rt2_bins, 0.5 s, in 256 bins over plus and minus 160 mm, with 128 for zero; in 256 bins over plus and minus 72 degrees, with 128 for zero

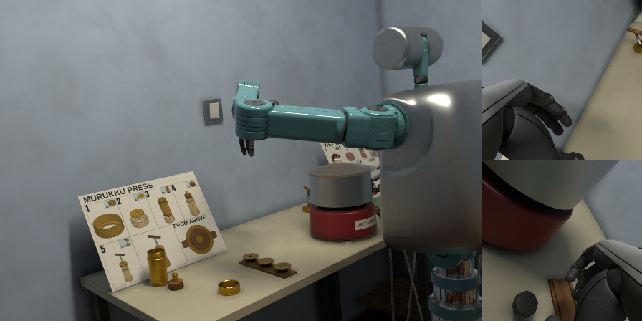R 415 -273 77, -1 -1 -100, 77 64 -1, 30, tips 16 16 107, 16 79 107, 6 44 74. L 580 217 326, 0 1 -100, -91 42 1, 34, tips 15 -22 125, 24 -72 125, 6 -71 126. Base. Camera -634 1283 528, 76 -64 -14, -65 -75 -10

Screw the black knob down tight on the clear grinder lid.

0 122 136 97 130 127 143 174 128 128 128 128 128 128 128 128 128 128 128 128 128 128 128 164 128 128 128 128 128 128 128 128 128 128 128 128
